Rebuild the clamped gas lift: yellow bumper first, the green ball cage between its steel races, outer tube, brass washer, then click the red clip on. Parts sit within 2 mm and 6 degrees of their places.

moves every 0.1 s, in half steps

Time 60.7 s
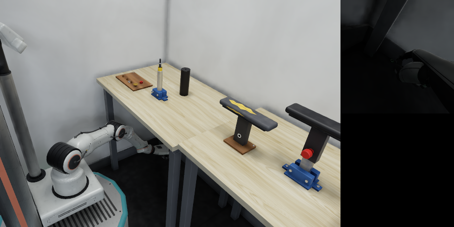C533 R504857635523596513583474549000t546611634i541656673m507557591r486554583l469554577e431726545

R501514534
R500508519
R501502508504500499500
hold
hold
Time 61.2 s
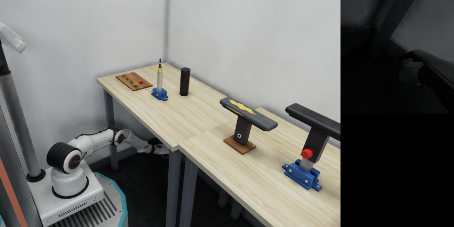C533 R504859639524596514583473549000t546611634i541656673m507557591r486554583l469554577e429734544

hold
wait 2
R502498499
hold
R501498497
hold
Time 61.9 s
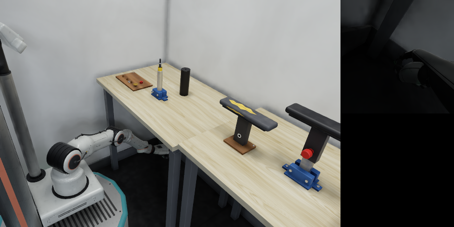C533 R504859639524596514583472549000t546611634i541656673m507557591r486554583l469554577e429735543

hold
hold
R500500500
R499502503
R499504503
R499504504
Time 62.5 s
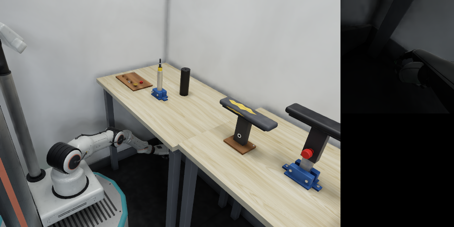C533 R504860639524596514583472549000t546611634i541656673m507557591r486554583l469554577e429736543

R499506503
R498506501
R500502500
R500500500
R500502500
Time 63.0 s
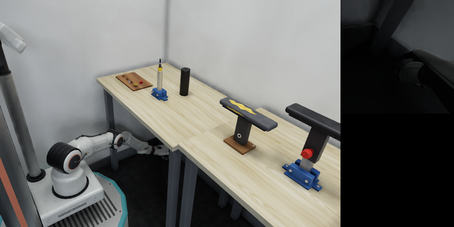C533 R504861639524596514583472549000t546611634i541656673m507557591r486554583l469554577e428739542

hold
R499502498
R500500500
R500502500
R500502500
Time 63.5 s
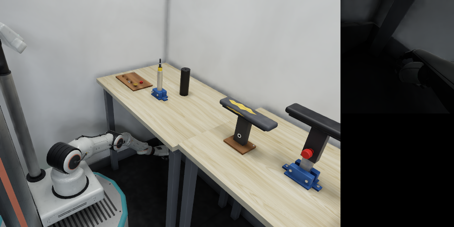C533 R504862639524596514583472549000t546611634i541656672m507557591r486554583l469554577e428741541

hold
Ri500499500
hold
Ri500498500
hold
Ri500497501
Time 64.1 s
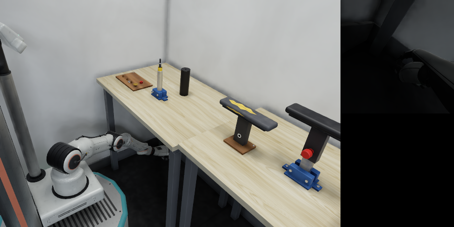C533 R504863639524596515583472549000t546611634i541657671m507557591r486554583l469554577e428742541

R496500495
R495500491
R492500490
R491500486
R488502483i499496502
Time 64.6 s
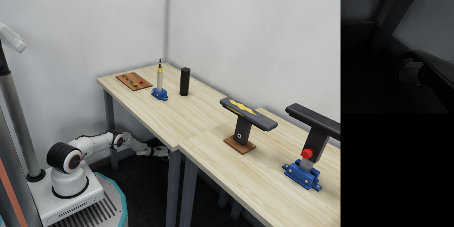C533 R503863638524596515582471549000t546611634i541657671m507557591r486554583l469554577e428739542

R487504479
R484504476i499495502
R480506473
R480508471i499494502
R479508469i499493503
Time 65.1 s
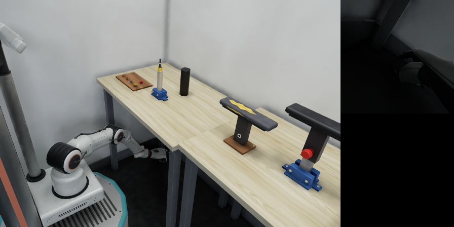C533 R499864632525596516582470549000t546611634i541659671m507557591r486554583l469554577e428732545

R478510467i499492503
R478510467i499491503
R478512467i499490504
R477512468i499489504
R479514469
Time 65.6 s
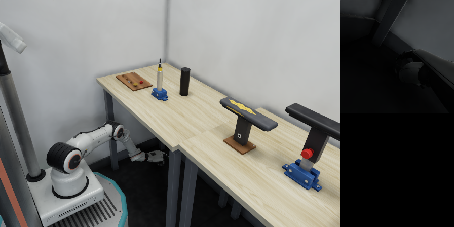C533 R494864626526595517582469548000t546611634i542660671m507557591r486554583l469554577e428726546

R480514471i498487505
R482514472i498486505
R484514478i498485505
R489512480i498484505
R490512484i498484505
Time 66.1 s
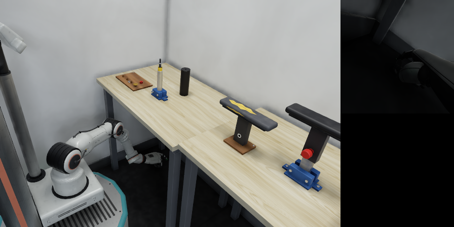C533 R491864621527595518582468548000t546611634i541659671m507557591r486554583l469554577e428723547

Ri498484505
Ri498485505
Ri498485505
hold
Ri498484505
R496512487i498484506
R494510483
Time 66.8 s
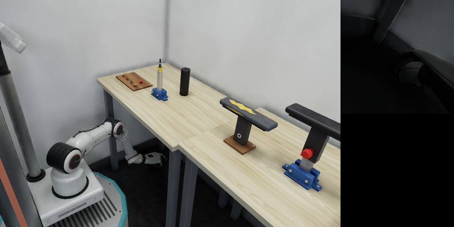C533 R490864621527595518582468548000t546611634i541657672m507557591r486554583l469554577e428722547

R492510477
R488510470
R485512467
R485512467
R487512468i497487504
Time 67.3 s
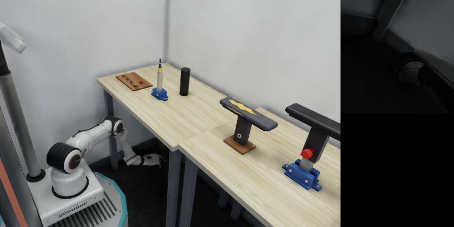C533 R488864615526595517582468548000t546611634i541655673m507557591r486554583l469554577e428719548

R489512472
R492510477i498487503
R495508485
R497504491
R498494494i499490503
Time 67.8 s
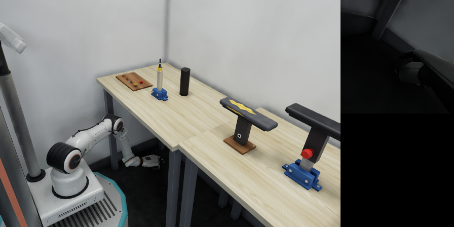C533 R486863612526595517582469548000t546611634i540652673m507557591r486554583l469554577e428716548

R502482499492500507500
R511472507492502509500
R520470515493504511500i500495501
R527470523492506513500i501506498
R532474527490506514500i502511497
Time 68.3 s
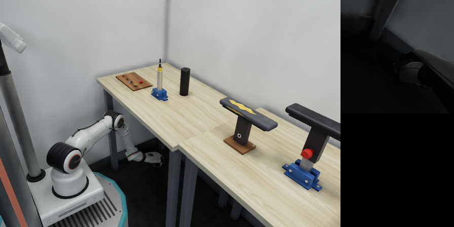C533 R489858614519598511585478547000t546611634i539644676m507557591r486554583l469554577e430710547

R535478528490506514500i501511497
R534482527492506513500i501506498
R530482528492506513500
R528484527493506511500
R527484525493504511500
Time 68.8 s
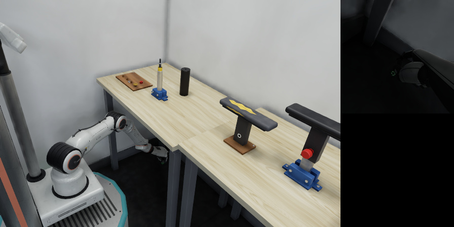C533 R497853621507600502590493544000t546611634i541656672m507557591r486554583l469554577e433711545

R525488519494504508500
R520490516496504508500
R509494509497502505500
hold
hold
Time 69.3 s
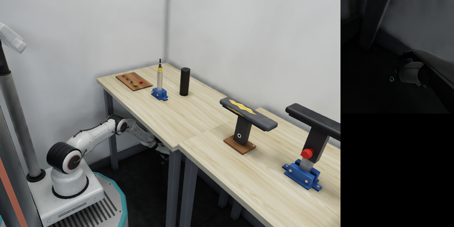C533 R501852625501600498591500542000t546611634i541656672m507557591r486554583l469554577e435715544

R500500500
hold
hold
Rt500494507i498500501
Rt497470528i492498502m501501503r500500502l500500501
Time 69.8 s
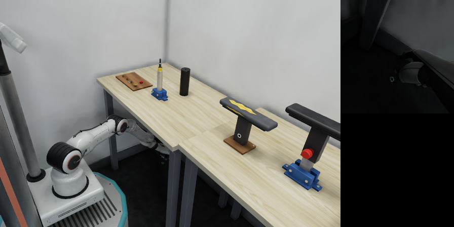C533 R501852625501600498591500542000t546607639i540656673m508557591r486554583l469554577e435715544

Rt488424544i487495503m501502507r500500503l501500502
Rt478392531i488493503m501504512r500502507l501501504
Rt480411510i490495502m501503510r500501506
Rt487450496i493497501m500503507l501500502
Rt495482496r500501502l501500502
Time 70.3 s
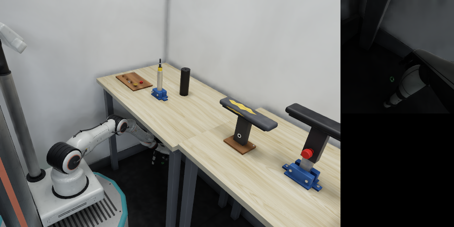C533 R501852625501600498591500542096t522488676i522649676m509561605r486555591l470554581e435715544

Ri499499500r500501502
Rt499504501i500498501r499502503l500501503
R503496501502500499500t500511501i500494501l500501502
R503496503503500497500t500515501i500490501
R505496503505502496500t500511500i500487501
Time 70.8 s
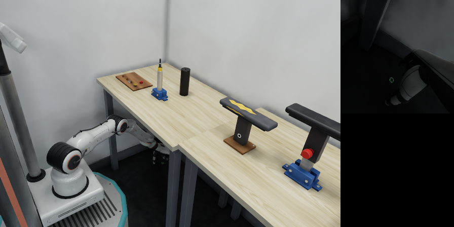C533 R502852625502600500591498542079t522499677i522637678m509562606r486557594l470555585e435715544

R505498503505502496500t500510500i500488500
R503498503t500512500i500489500
Rt500512500i500489500
Rt500510500i500488500
Rt500509499i500489499
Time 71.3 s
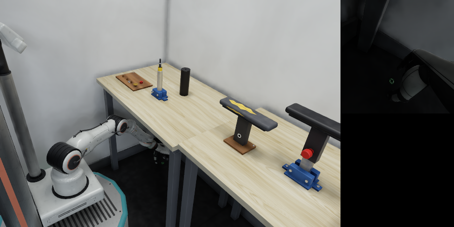C533 R502852626504600501591496541053t522515677i522617678m509562606r486557594l470555585e434715544

Rt500509495i500489491
Rt500509489i501488482
Rt501509483i502489481
Rt500504490i502490489
Rt501504490i502490496
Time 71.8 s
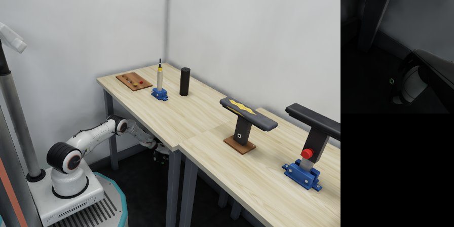C533 R502852626504600501591496541029t522529661i524598657m509562606r486557594l470555585e434715544

Rt502508494i501494499
Rt502512495i501495500
Ri500496500
Rt501506500i500497500
Rt500501500
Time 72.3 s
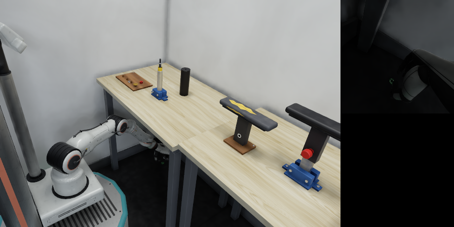C533 R502852626504600501591496541013t525542655i525591657m509562606r486557594l470555585e434715544

Rt500501500
Rt500498499i500498499
R500504500t500502498i500495498m500500498r500501498l501501498
R501514497t500501500i500498500m500500499r500501500l501500500
R501522497i500501501m500500501r500500501
R499524498r500500501l500500501
